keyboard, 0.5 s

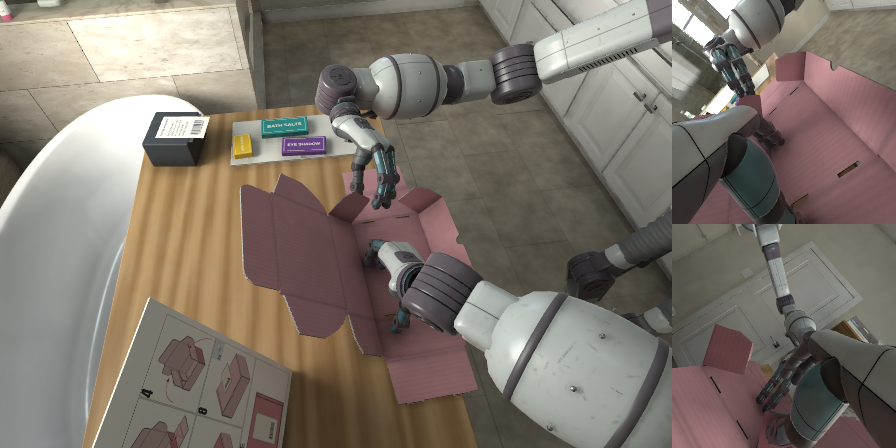R 57 640 536, -4 70 -71, 50 -61 -62, 66, tips 22 14 153, 30 101 154, 6 101 154. L 82 702 354, -21 98 -2, 19 2 -98, 115, tips 23 9 151, 30 -123 155, 6 -131 155. Base. Camera 723, -2 81 59, 100 2 0

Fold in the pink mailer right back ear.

R> r3 s37 e6 l6 x2 thumb 0 2 1 L> x4
